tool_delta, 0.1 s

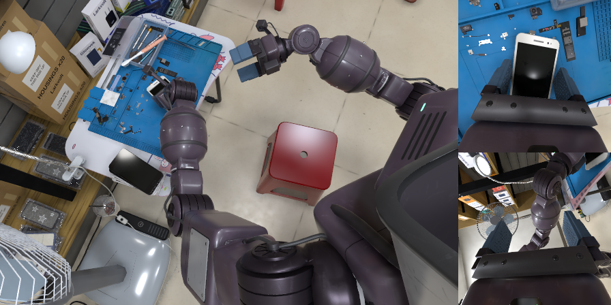R 25 767 459, -93 22 -30, 21 98 6, 94. L -207 984 491, -42 81 42, 71 1 70, 76. Camera 1017, 0 96 28, 100 0 0

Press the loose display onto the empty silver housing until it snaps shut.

R500499500500500500500 L507501492500500500490
